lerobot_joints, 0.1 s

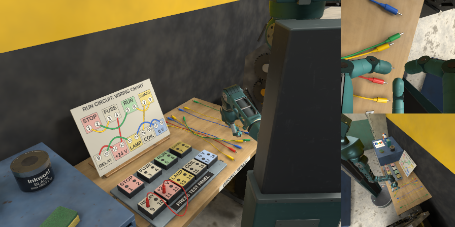R joints -22 -8 118 -12 -80 154, 373 23 81, 4 -47 -88, -79 -56 26, 24, tips 0 -20 137, 17 10 137, -18 10 137. Torso joints 775. Base. Camera -655 310 757, 87 3 -48, 1 -100 -4
{"j1.pos": -21.8, "j2.pos": -7.8, "j3.pos": 117.8, "j4.pos": -11.7, "j5.pos": -79.6, "j6.pos": 154.3, "grip.pos": 16, "thumb_x.pos": 0.0, "thumb_y.pos": -20.3, "thumb_z.pos": 136.6, "index_x.pos": 17.5, "index_y.pos": 10.1, "index_z.pos": 136.6, "middle_x.pos": -17.6, "middle_y.pos": 10.2, "middle_z.pos": 136.6, "t1.pos": 774.7, "forward.pos": 0.0, "left.pos": 0.0, "turn_left.pos": 0.0}

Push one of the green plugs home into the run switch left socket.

{"j1.pos": -17.4, "j2.pos": -5.2, "j3.pos": 111.1, "j4.pos": -14.6, "j5.pos": -74.7, "j6.pos": 155.8, "grip.pos": 16, "thumb_x.pos": 0.0, "thumb_y.pos": -20.4, "thumb_z.pos": 136.6, "index_x.pos": 17.2, "index_y.pos": 10.6, "index_z.pos": 136.6, "middle_x.pos": -17.7, "middle_y.pos": 10.3, "middle_z.pos": 136.5, "t1.pos": 774.7, "forward.pos": -0.2, "left.pos": 0.0, "turn_left.pos": 0.0}
